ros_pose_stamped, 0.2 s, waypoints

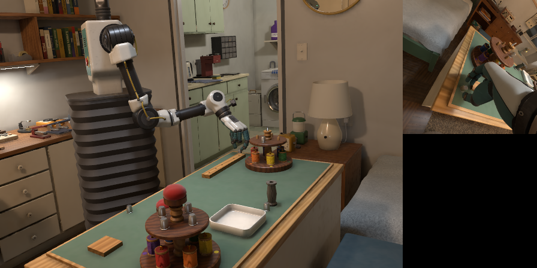R 445 -333 44, -1 0 -100, 43 -90 0, 27, tips 15 26 125, 24 67 125, 6 67 125, -10 41 66, -22 39 59. Base. Camera -271 -1670 479, 37 90 -24, 92 -39 -7
pose: {position: {x: 0.4450, y: -0.3326, z: 0.0445}, orientation: {x: 0.976, y: 0.219, z: -0.003, w: 0.000}}
gripper: {position: 0.0269}
thumb: {thumb_x: 0.0150, thumb_y: 0.0255, thumb_z: 0.1246}
index: {index_x: 0.0236, index_y: 0.0673, index_z: 0.1253}
middle: {middle_x: 0.0059, middle_y: 0.0675, middle_z: 0.1250}
ring: {ring_x: -0.0096, ring_y: 0.0405, ring_z: 0.0658}
little: {little_x: -0.0216, little_y: 0.0390, little_z: 0.0592}
base: {forward: 0.0000, left: 0.0000, turn_left: 0.000}

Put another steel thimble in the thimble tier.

pose: {position: {x: 0.4455, y: -0.3318, z: 0.0294}, orientation: {x: 0.976, y: 0.219, z: -0.002, w: 0.000}}
gripper: {position: 0.0164}
thumb: {thumb_x: 0.0150, thumb_y: 0.0315, thumb_z: 0.1246}
index: {index_x: 0.0236, index_y: 0.0624, index_z: 0.1253}
middle: {middle_x: 0.0059, middle_y: 0.0635, middle_z: 0.1250}
ring: {ring_x: -0.0095, ring_y: 0.0399, ring_z: 0.0653}
little: {little_x: -0.0215, little_y: 0.0389, little_z: 0.0592}
base: {forward: -0.0002, left: -0.0002, turn_left: 0.000}
